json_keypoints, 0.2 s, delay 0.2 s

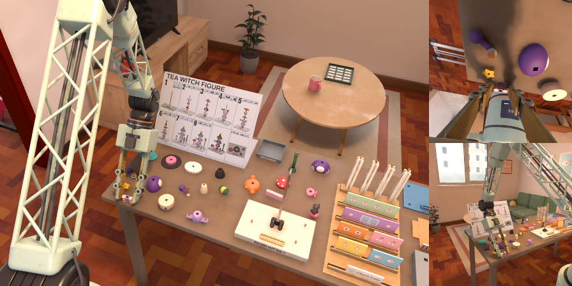R 476 133 34, -60 -7 -80, 11 -99 0, 50. Camera -125 -415 956, 70 27 -66, 38 -92 3
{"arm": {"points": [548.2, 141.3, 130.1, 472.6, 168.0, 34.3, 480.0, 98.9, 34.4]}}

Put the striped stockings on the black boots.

{"arm": {"points": [548.5, 138.5, 136.2, 473.8, 158.0, 40.3, 479.5, 103.5, 40.4]}}
